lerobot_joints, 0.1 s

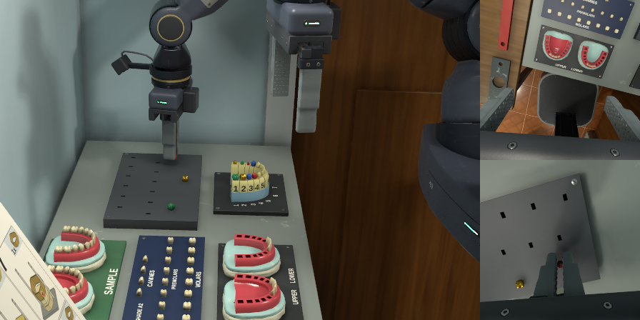R joints 5 49 -15 80 -11 47 14, 544 -322 42, 0 0 -100, -35 -94 0, 7. L joints -29 26 -7 90 -16 73 29, 452 95 275, 0 0 -100, 0 -100 0, 110. Torso joints 519. Base. Camera 686 934 580, -19 -90 -40, -98 19 4
{"right_j1.pos": 4.5, "right_j2.pos": 49.4, "right_j3.pos": -15.0, "right_j4.pos": 80.3, "right_j5.pos": -11.1, "right_j6.pos": 47.0, "right_j7.pos": 13.7, "right_grip.pos": 6, "left_j1.pos": -29.3, "left_j2.pos": 25.6, "left_j3.pos": -7.1, "left_j4.pos": 90.3, "left_j5.pos": -16.2, "left_j6.pos": 72.9, "left_j7.pos": 28.7, "left_grip.pos": 100, "t1.pos": 519.1, "forward.pos": 0.0, "left.pos": 0.0, "turn_left.pos": 0.0}

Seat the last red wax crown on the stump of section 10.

{"right_j1.pos": 2.2, "right_j2.pos": 44.9, "right_j3.pos": -15.5, "right_j4.pos": 83.5, "right_j5.pos": -11.4, "right_j6.pos": 48.8, "right_j7.pos": 14.7, "right_grip.pos": 3, "left_j1.pos": -29.3, "left_j2.pos": 25.6, "left_j3.pos": -7.1, "left_j4.pos": 90.4, "left_j5.pos": -16.2, "left_j6.pos": 72.9, "left_j7.pos": 28.7, "left_grip.pos": 100, "t1.pos": 519.1, "forward.pos": -0.2, "left.pos": 0.0, "turn_left.pos": 0.0}
